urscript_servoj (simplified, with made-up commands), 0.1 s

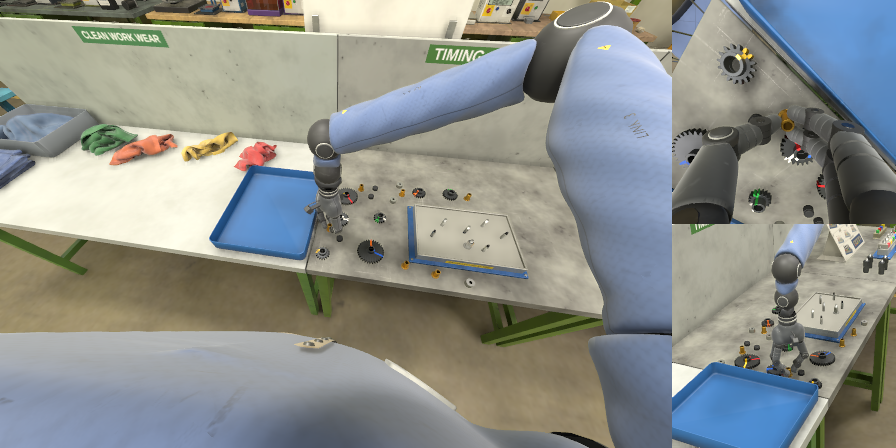R joints 99 -4 -114 105 -64 2 147, 561 215 36, 0 0 -100, 64 77 0, 5, tips 0 -14 176, 15 13 177, -15 14 178. Torso joints 710. Base. Camera 126 25 707, 54 21 -81, 35 -93 0
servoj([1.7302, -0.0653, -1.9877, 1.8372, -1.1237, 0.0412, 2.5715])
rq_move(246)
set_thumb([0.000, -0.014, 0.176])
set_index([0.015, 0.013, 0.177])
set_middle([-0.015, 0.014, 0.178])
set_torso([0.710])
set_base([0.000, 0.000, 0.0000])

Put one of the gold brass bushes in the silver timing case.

servoj([1.7602, -0.0017, -1.9854, 1.8912, -1.1242, 0.0513, 2.5358])
rq_move(255)
set_thumb([0.000, -0.009, 0.174])
set_index([0.015, 0.009, 0.176])
set_middle([-0.015, 0.009, 0.176])
set_base([0.000, 0.000, -0.0004])
